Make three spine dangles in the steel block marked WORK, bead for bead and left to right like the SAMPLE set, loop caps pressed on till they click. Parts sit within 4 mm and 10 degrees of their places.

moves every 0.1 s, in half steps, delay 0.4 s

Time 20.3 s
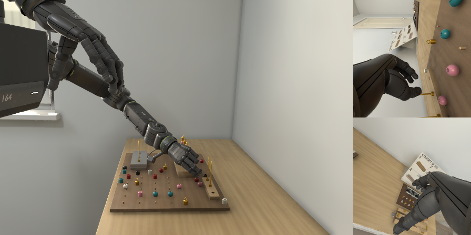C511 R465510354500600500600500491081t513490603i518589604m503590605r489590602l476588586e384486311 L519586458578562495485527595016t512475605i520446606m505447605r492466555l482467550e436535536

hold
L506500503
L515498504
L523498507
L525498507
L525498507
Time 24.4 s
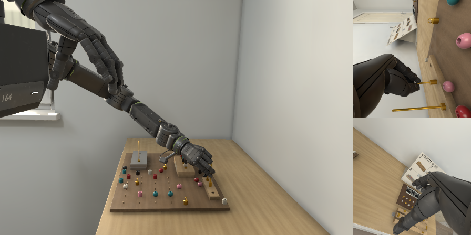C511 R465510354500600500600500491081t513490603i518589604m503590605r489590602l476588586e384486311 L529587460578562497484526595000t512467604i520457606m505455604r492466553l482467548e441536531

L435404560505534507500
L419412577507540509500
L408428588507542511500
L399450595507542511500
L393470598507542511500
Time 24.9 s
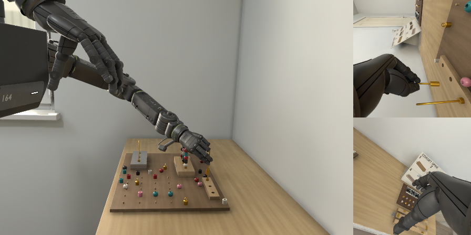C511 R465510354500600500600500491081t513490603i518589604m503590605r489590602l476588586e384486311 L526575463577563493489524596000t512467604i520457606m505454604r492466553l482467548e442523538

L389486598505542511500
L389494598505538511500
L387500599505526509500
L387504599503514506500
L389516594
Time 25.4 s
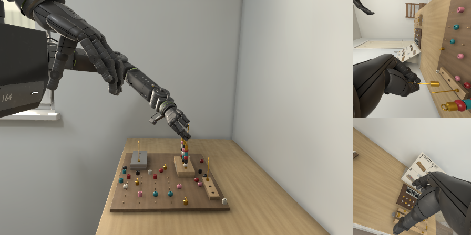C511 R465510354500600500600500491081t513490603i518589604m503590605r489590602l476588586e384486311 L507561479569568476515519597000t512467604i520457606m505454604r492466553l482467548e430503554

L392530592
L400554585
L407570578
L425576564t502496499m500502499r500500499
L444572549
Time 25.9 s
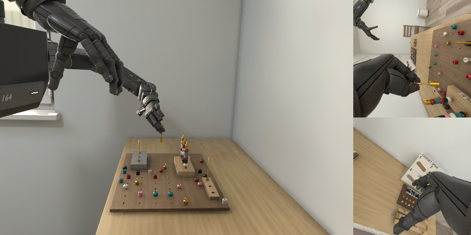C511 R465510354500600500600500491081t513490603i518589604m503590605r489590602l476588586e384486311 L485561499561571467530518594000t512467604i520457606m505454604r492466553l482467548e407501565

L463564531
L480552517
L491534505
hold
hold
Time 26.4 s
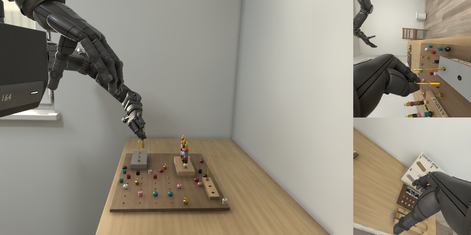C511 R465510355500600500600500491081t513490603i518589604m503590605r489590602l476588586e384486311 L467574514561571466531518593000t512467604i520457606m505455604r492466553l482467548e392503568

hold
hold
hold
hold
L500498498
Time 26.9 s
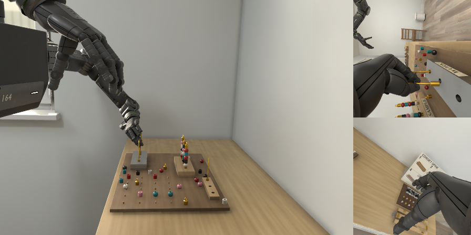C511 R465510354500600500600500491081t513490603i518589604m503590605r489590602l476588586e384486311 L465581516561572466531518593000t512467604i520457606m506455604r492466552l482467548e395503568

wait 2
L498500498496500500500
L496502499490500503500
L496504499486500504500
L498504498486500504500
L500504498
L500506496
L499506494
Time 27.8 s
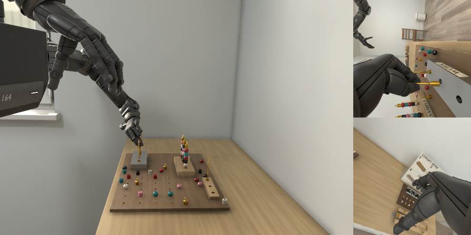C511 R465510354500600500600500491081t513490603i518589604m503590605r489590602l476588586e384486311 L465581515560572465531520593000t512467604i520457606m506455604r492466552l482467548e395503568

L500504496
L500502498498500498500
L498502500495500495500
L495504505489500491500
L493504507485500490500
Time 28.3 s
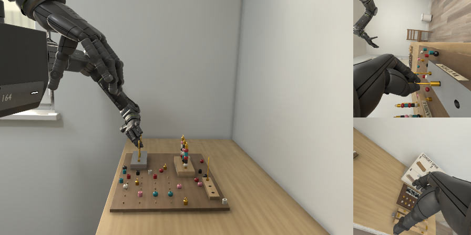C511 R465510355500600500600500491081t513490603i518589604m503590605r489590602l476588586e384486311 L465582515559570460530526592000t512467604i520457606m506455604r492466552l482467548e398504567

L491504509485500490500
L493504507487500490500
L495504505
L496502502495500495500
hold
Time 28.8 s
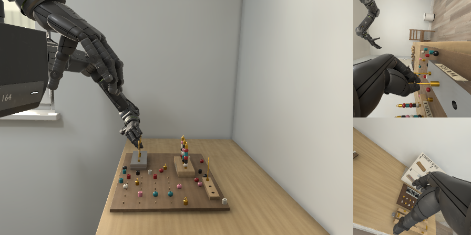C511 R465510354500600500600500491081t513490603i518589604m503590605r489590602l476588586e384486311 L465583515561566457531530590000t512467604i520457606m506455604r492466552l482467548e400504567

hold
hold
L498506500
L498510500t501497499
L498510500t500499500i500501500m500501500
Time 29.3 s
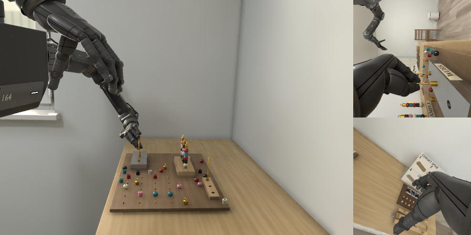C511 R465510355500600500600500491081t513490603i518589604m503590605r489590602l476588586e384486311 L464584516565560453533534588000t512467604i520457606m506455604r492466552l482467548e401505567

Lt500501500i500499500m500499500
Lt500501500i500498500m500498500
Lt500502500i500498501m500497500
Lt500503500i500497501m500497500
Lt500506500i499493500m500494500r500500501
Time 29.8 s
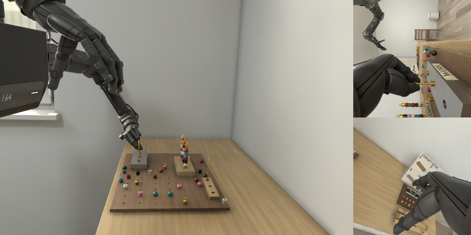C511 R465510355500600500600500491081t513490603i518589604m503590605r489590602l476588586e384486311 L464585516565560453533534588000t512468605i520457606m506455604r492466552l482467548e402506566

Li499490500m500493501r500500502l500500501
Li500490500m500496501
Li500496499m500498501r500500502l500500501
Ll501500501
Li500502499
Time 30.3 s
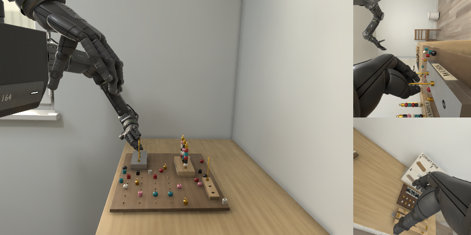C511 R465510354500600500600500491081t513490603i518589604m503590605r489590602l476588586e384486311 L464585516565560453533533588009t512472605i520452607m506450604r492466553l482467548e403506566

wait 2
L484496504
L471490508
L463472513
L463450513
Re498500500 L475418509e423470510
L488392501
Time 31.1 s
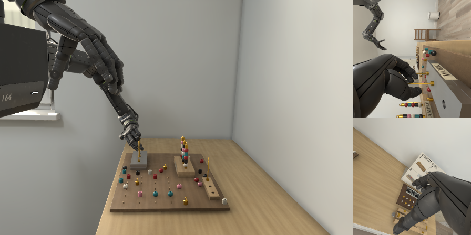C511 R465510354500600500600500491081t513490603i518589604m503590605r489590602l476588586e384486311 L464585516565560453533533588015t512475605i520447605m506447605r492466555l482467550e402506566

L507376491
L525374477
L553398455
L575430436
L593462420
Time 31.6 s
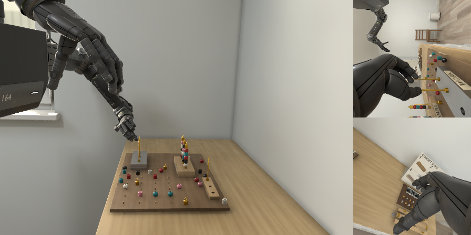C511 R465509355500600500600500491081t513490603i518589604m503590605r489590602l476588586e384486311 L458574518565560454532533589015t512475605i520447605m506447605r492466555l482467550e388501568

L602482413498498500500
L606492408500484500500
L603496407502470500500
L601500405504458498500
L599508405504454498500
